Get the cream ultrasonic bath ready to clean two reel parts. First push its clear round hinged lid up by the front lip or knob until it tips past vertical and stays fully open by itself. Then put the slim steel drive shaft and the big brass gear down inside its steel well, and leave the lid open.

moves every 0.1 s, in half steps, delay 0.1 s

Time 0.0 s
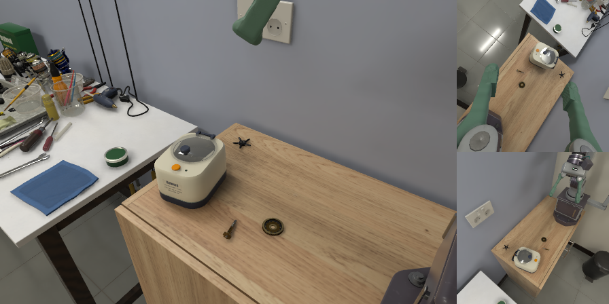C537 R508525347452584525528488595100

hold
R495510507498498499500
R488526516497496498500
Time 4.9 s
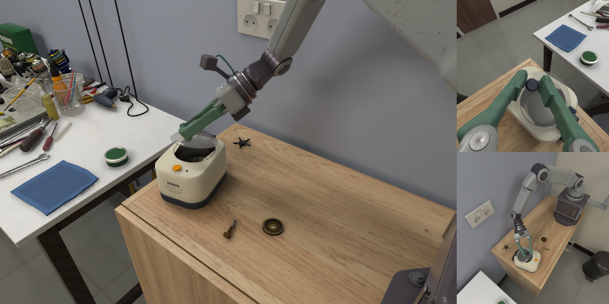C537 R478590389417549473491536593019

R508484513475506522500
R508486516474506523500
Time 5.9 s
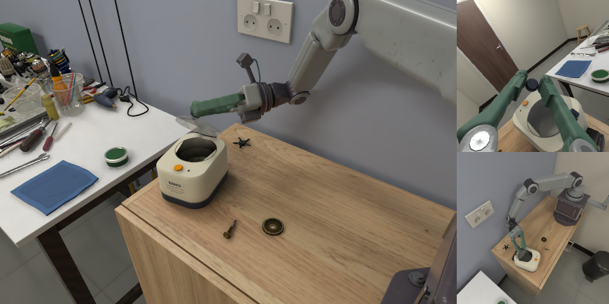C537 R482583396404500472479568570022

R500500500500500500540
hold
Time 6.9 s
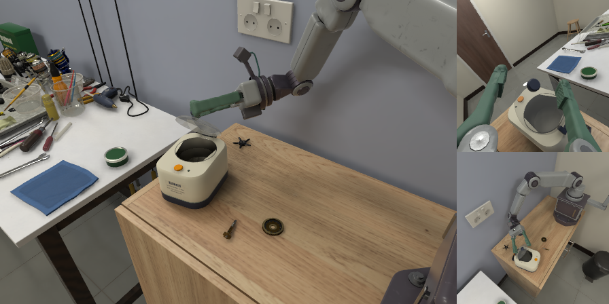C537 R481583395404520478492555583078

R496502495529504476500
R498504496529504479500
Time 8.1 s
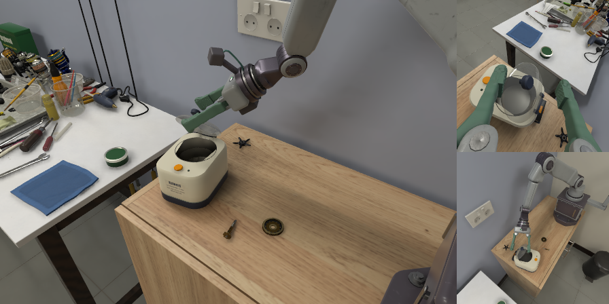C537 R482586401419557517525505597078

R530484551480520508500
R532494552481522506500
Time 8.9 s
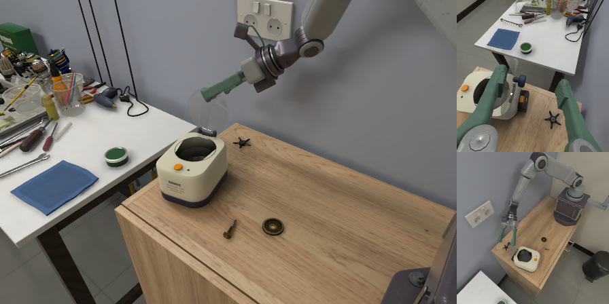C537 R493584418420555524544526586078

hold
hold
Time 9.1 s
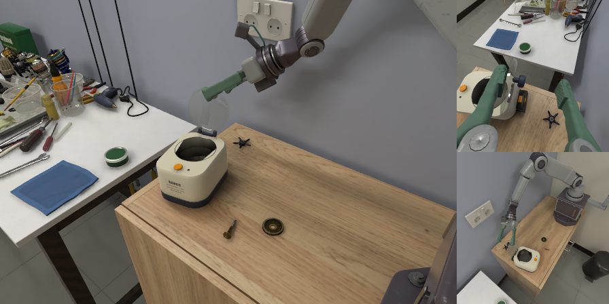C537 R493584418420555524544526586078

R517488490
R537478479500500497500
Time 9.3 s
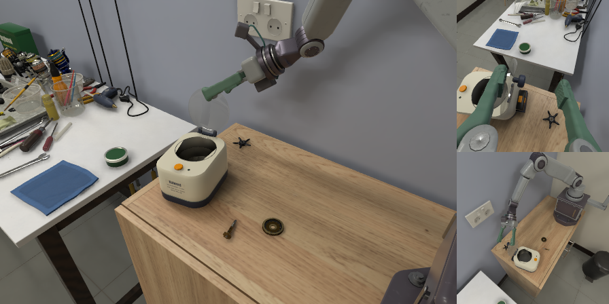C537 R493584418420556524544526586078

R548490463496496488500
R551514448490494476497
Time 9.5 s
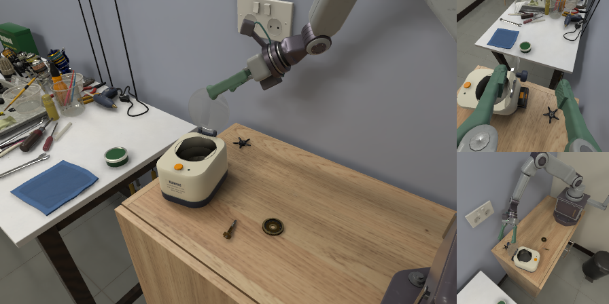C537 R497582416421556524544526586078

R546534445487492469500
R542546451490492466500
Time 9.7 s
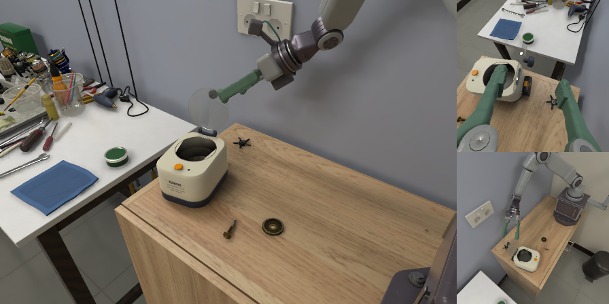C537 R504584409427566519545525586075

R540548457491492464500
R540546460494494464500
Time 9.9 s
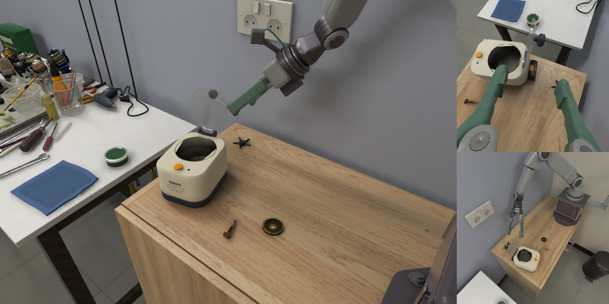C537 R507588405434573516545523586075

R543542467498494462500
R546538473500492461497
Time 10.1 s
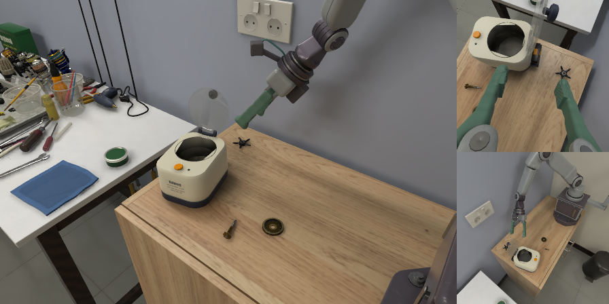C537 R513594400447584512546517587075

R548532480505492465500
R549526486510494465496
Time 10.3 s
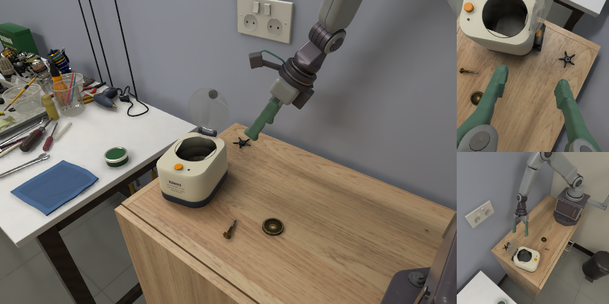C537 R518598397459590511545510589072

R546520493513492465500
R543514501516492467500
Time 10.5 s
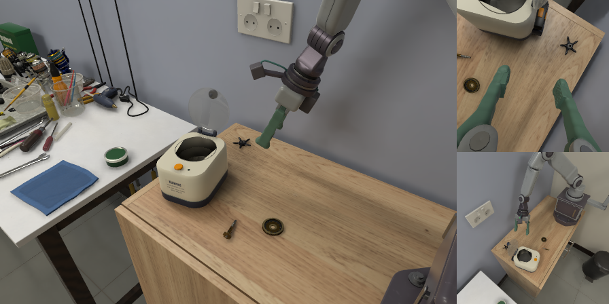C537 R524600396471595514543500590070

R537506506521490471500
R531498512523490475497
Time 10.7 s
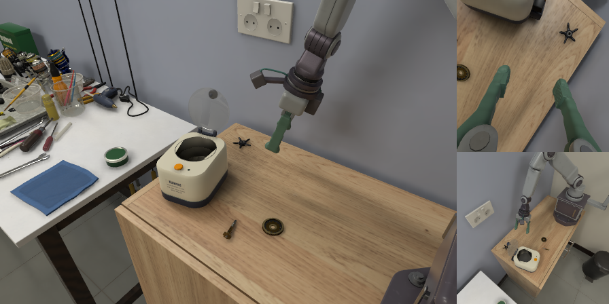C537 R528601396481596520539489591070

R520494514521492481500
R508494510517492490500
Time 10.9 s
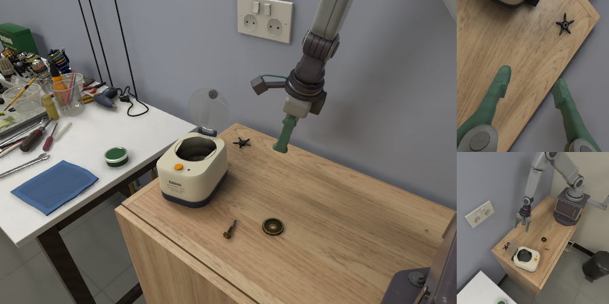C537 R531601398488596526535480591067

R502494511515492493500
R502492511516492494500
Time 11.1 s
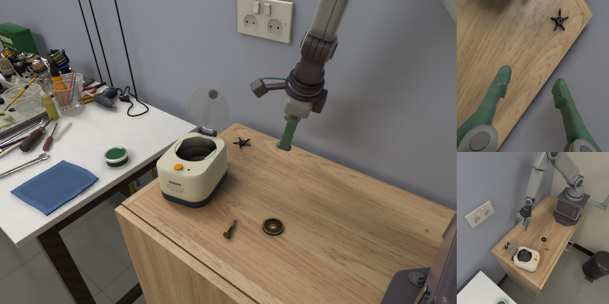C537 R532600399492594533530471591067

R498486513521490495500
R487478518528486495497
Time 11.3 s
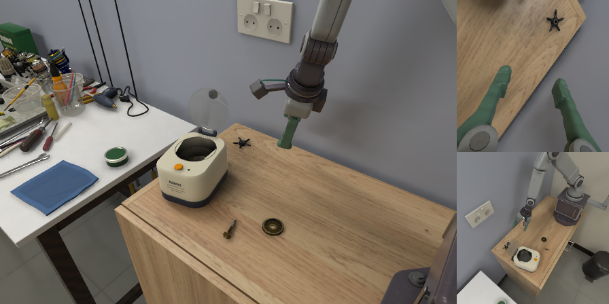C537 R532599401492592539527464589067

R475472519530482499500
R464468516529478504500
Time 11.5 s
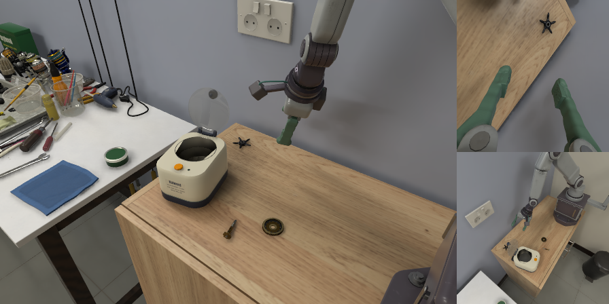C537 R530596403491587549521454586064

R453468508526476508500
R442468496522474511496
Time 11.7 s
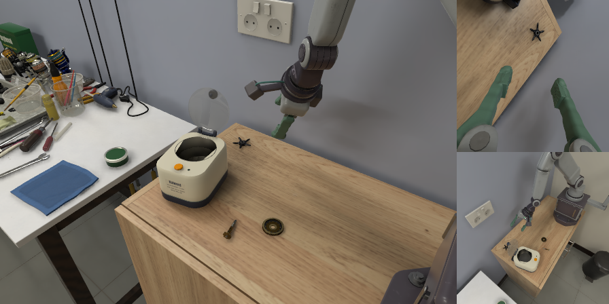C537 R525592404484581557514445582064

R437472482518470510500
R434478468511466508500
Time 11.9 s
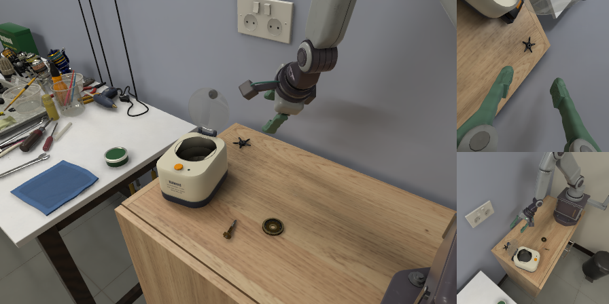C537 R518589403475576561508439579060

R442490457504466501500
R457504450497468490500
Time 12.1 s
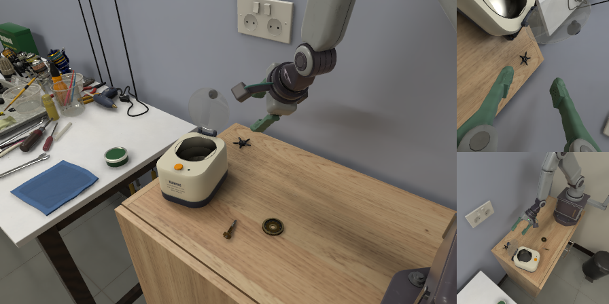C537 R511587399466573559499437577060

R472518449492470484500
R483524451489472478500
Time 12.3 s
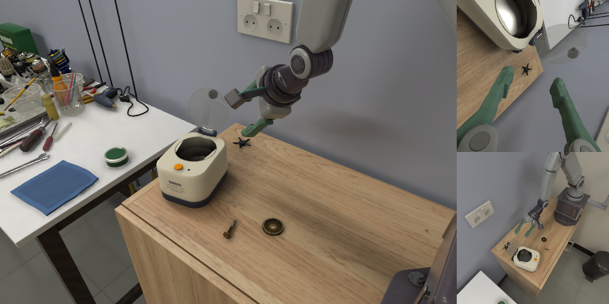C537 R507588394462576554487438578060

R489528453488474475500
R489528456487474476497
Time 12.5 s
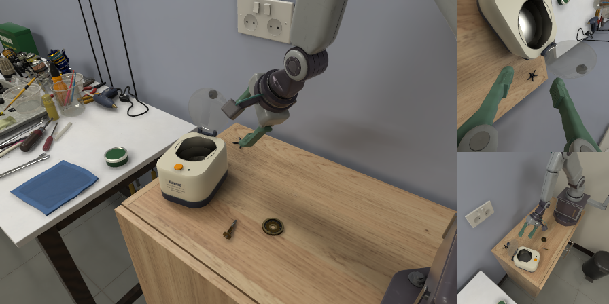C537 R506591388464581546473444578060

R491528454487474476500
R489528453487472476500
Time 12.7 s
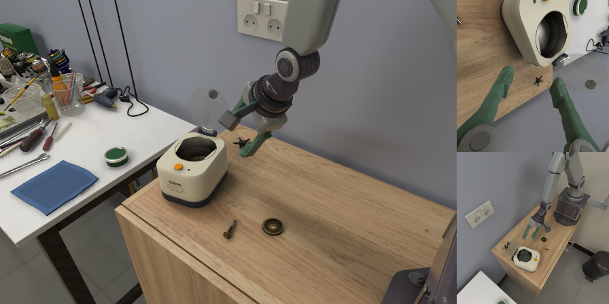C537 R505593385467585541464448578057

R489526456486472478500
R489526456488472479500
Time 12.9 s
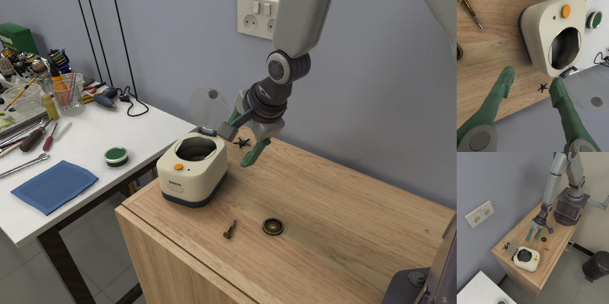C537 R503597378472591531448458575057

R489526456488472479500
R489526456488472479500
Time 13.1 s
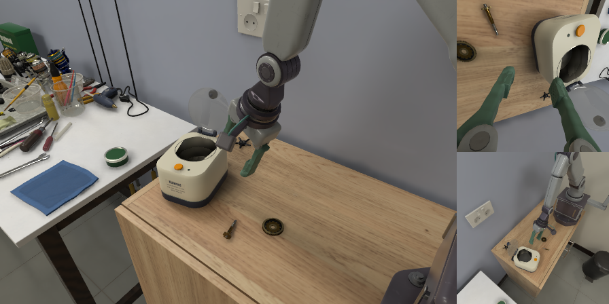C537 R502600373476594524437466570057

R489524456488472479500
R491524454488470479500
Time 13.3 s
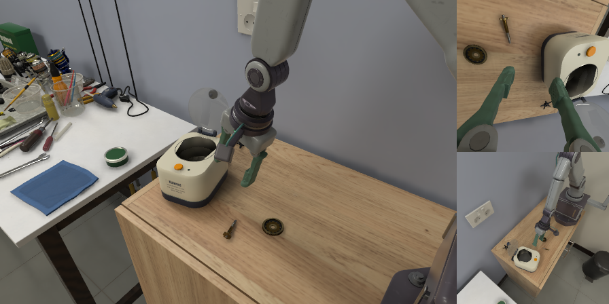C537 R501603369481597517428475564057

R491526454487470481500
R489526456487470481500
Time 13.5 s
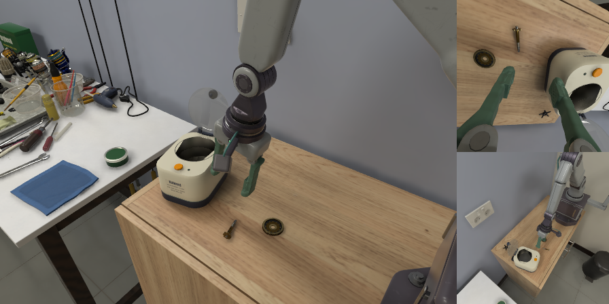C537 R501605365486598513421481559057

R490522459488472482500
R492520463489476485500
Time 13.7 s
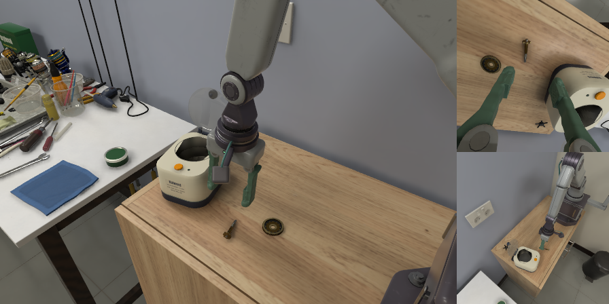C537 R499608360492600506414490550057

R494514477492484490500
hold
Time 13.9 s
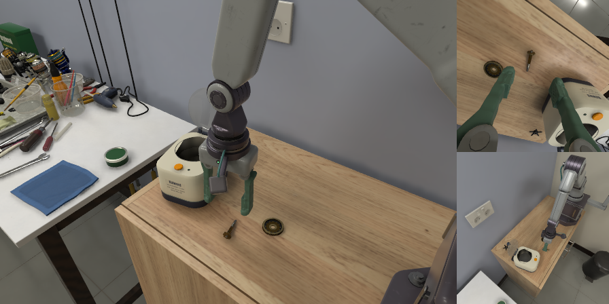C537 R498610355499600501408499540057

hold
R503522500499500502480
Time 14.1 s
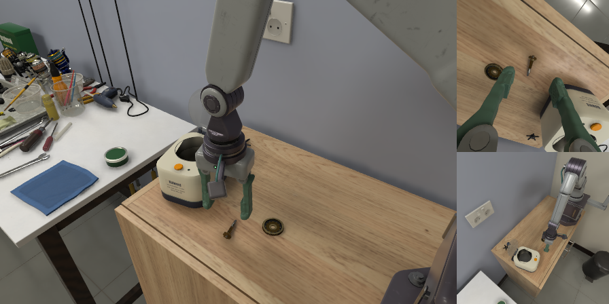C537 R498610355500600500408500539057

R506548499499500502464
R507560500
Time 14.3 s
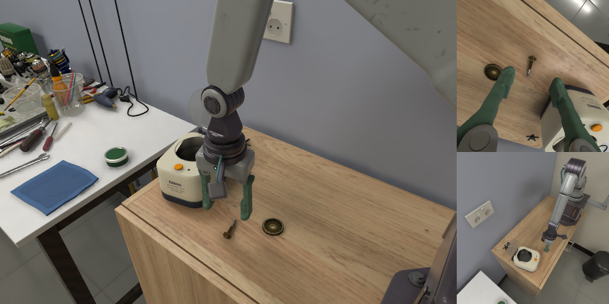C537 R498612355500600500408500538054

R506560499
R504548498
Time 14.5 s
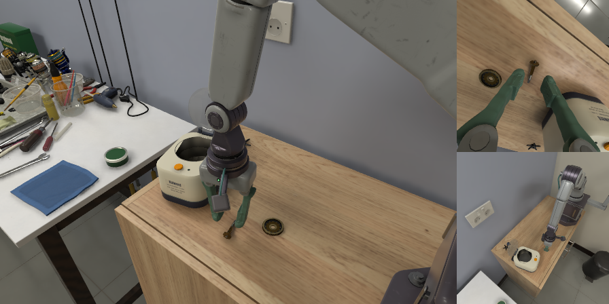C537 R499621355500600500408500539021

R501532498
R500516500
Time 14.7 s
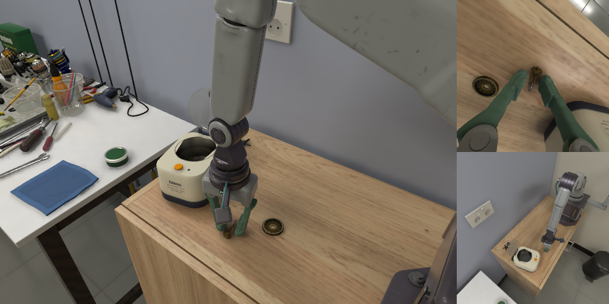C537 R500625354500600500408500539021

R500514500500500500479
hold
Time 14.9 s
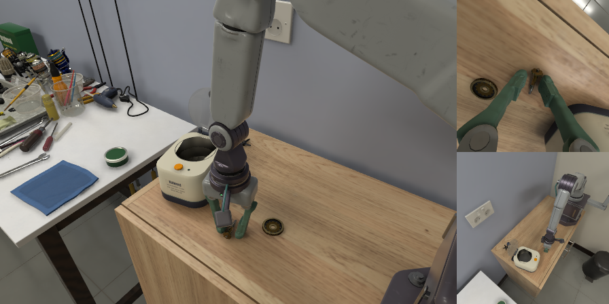C537 R500625354500600500408500539021

hold
hold
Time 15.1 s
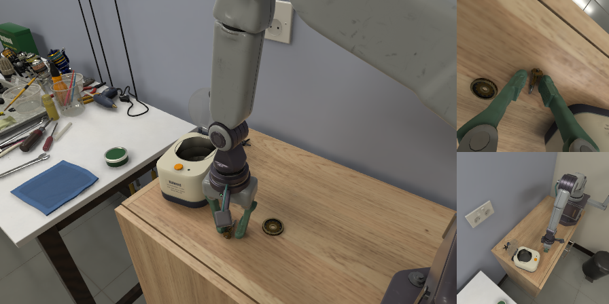C537 R500626354500600500408500539006

hold
hold
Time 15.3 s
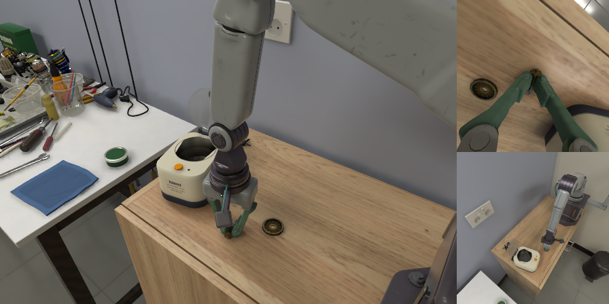C537 R500626354500600500408500539005

hold
hold
R500490500
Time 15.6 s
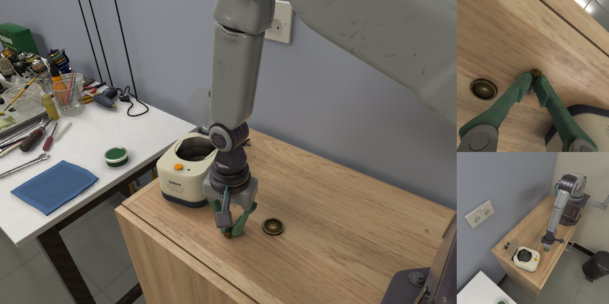C537 R500626354500600500408500539005

R498466503502500501500
R492438514507502507500
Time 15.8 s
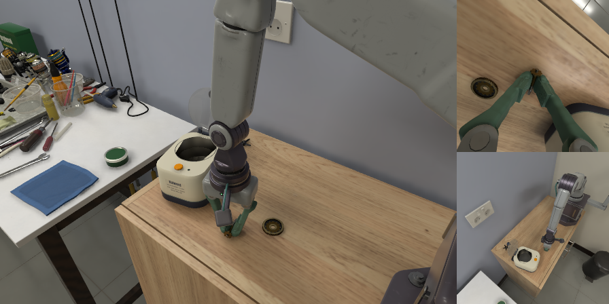C537 R500624354500600500408500539005

R486420527511502515500
R480414539515502520500
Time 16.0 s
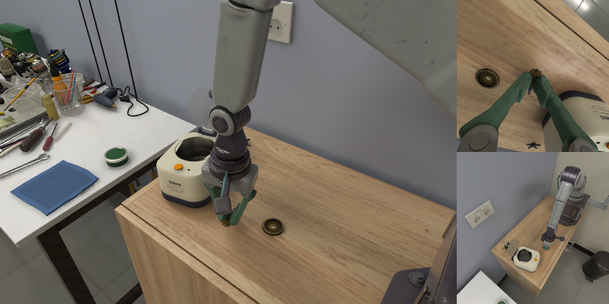C537 R498614357494600505408492539005

R475418549518502523500
R470428560516502519500
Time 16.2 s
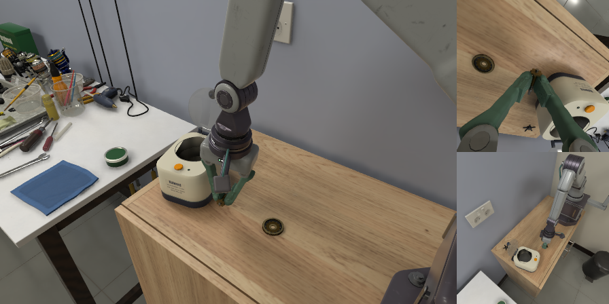C537 R495605363485598512410482539005

R466440569512502511500
R468458570503504500500
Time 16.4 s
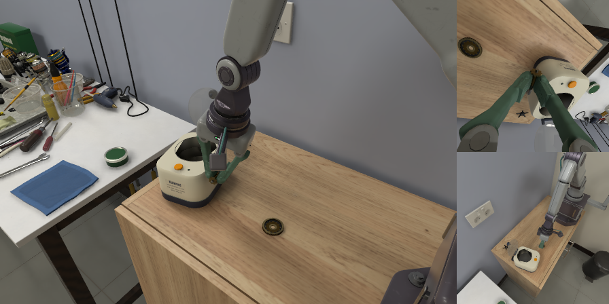C537 R492598370481597516411476539005

R473478566494504491500
R477492560489504488500
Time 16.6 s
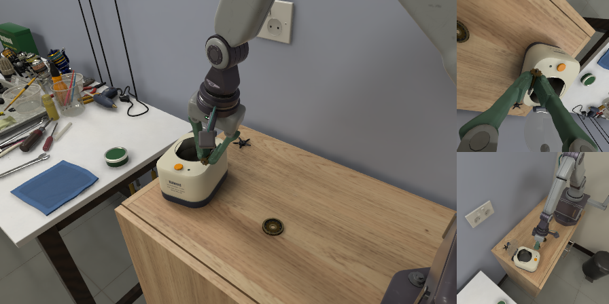C537 R489596376483597515411478540005

R479500554489504485500
R480504549489502485500
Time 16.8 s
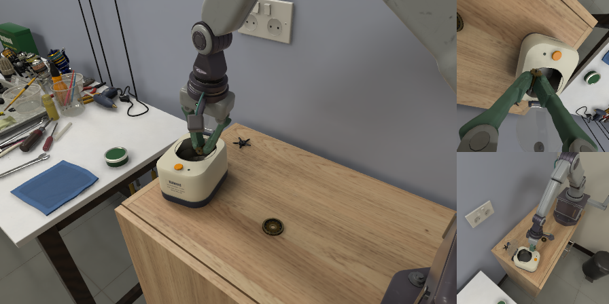C537 R487595382488599510411485542005

R479504544488502486500
R484502537488502489500
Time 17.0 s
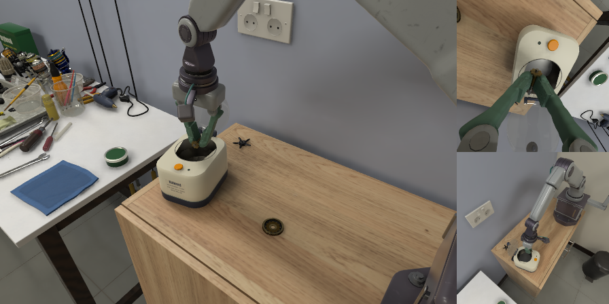C537 R484596389496600504410494544005

R486502530491502491500
R493500517
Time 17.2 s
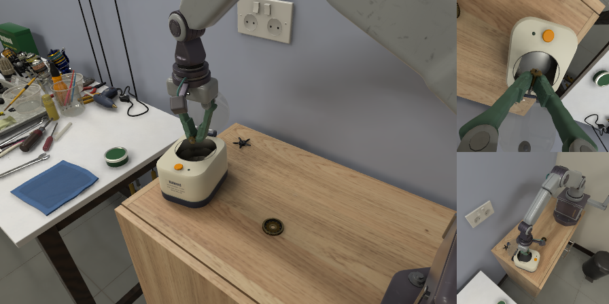C537 R482596392499600500410499545005

hold
hold
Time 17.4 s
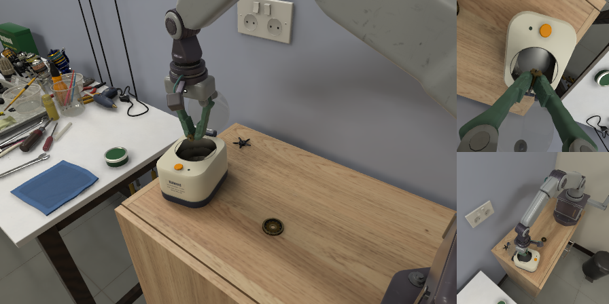C537 R482596393500600500411500545005

hold
R498518499
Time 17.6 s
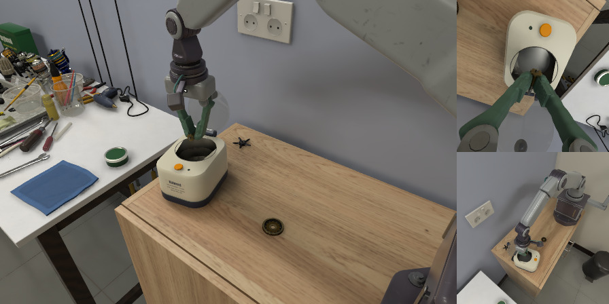C537 R482596393500600500411500545005

R497540498
R497554498
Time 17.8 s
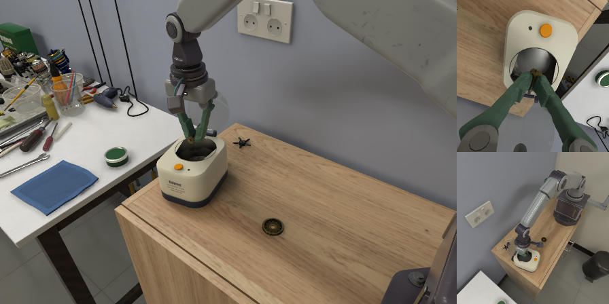C537 R482600392500600500411500545005

R497558500
R499558502
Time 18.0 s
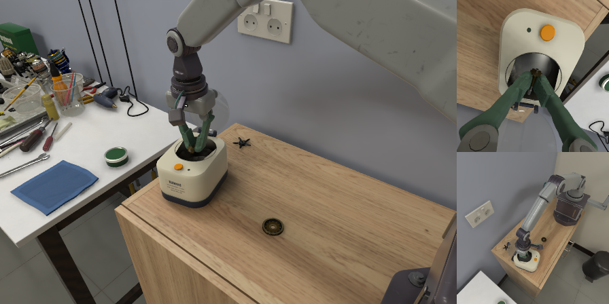C537 R482607392500600500411500545005

R500552500
R500538500
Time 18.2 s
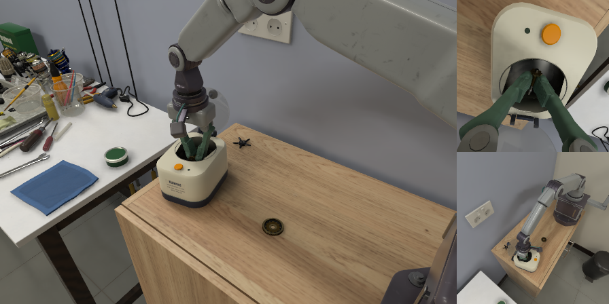C537 R482611392500600500411500545005

R500524500500498500512
R500512500
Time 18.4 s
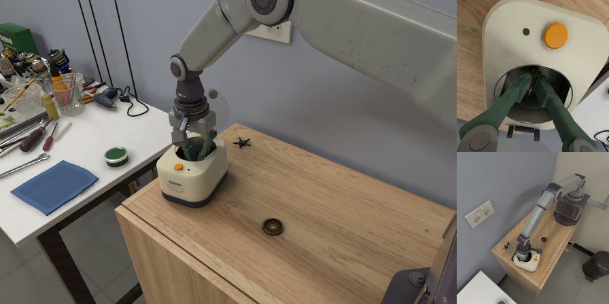C537 R482616392500600500410500544007

R500504500500500500500
hold
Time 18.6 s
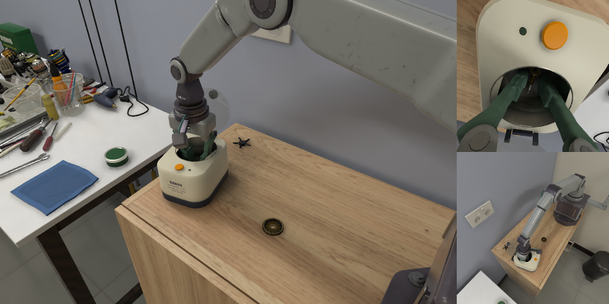C537 R481616392500600500410500544018

hold
hold
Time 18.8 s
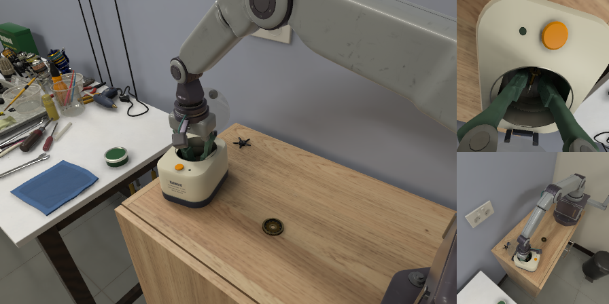C537 R481616392500600500410500544018

hold
hold
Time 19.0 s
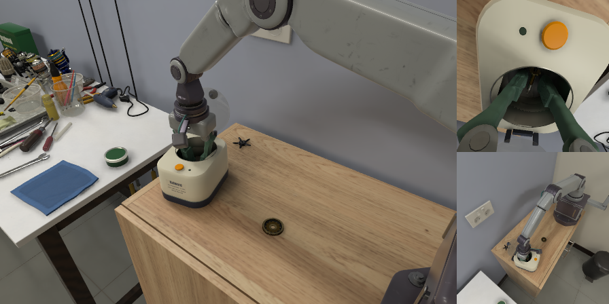C537 R481616392500600500410500544018

hold
R501478498
R501450498
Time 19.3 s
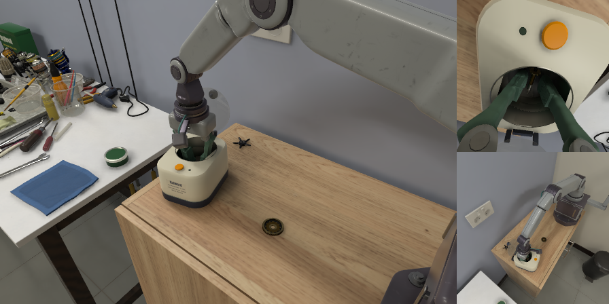C537 R482615392500600500410500544018

R500422500
R504410498500502500504
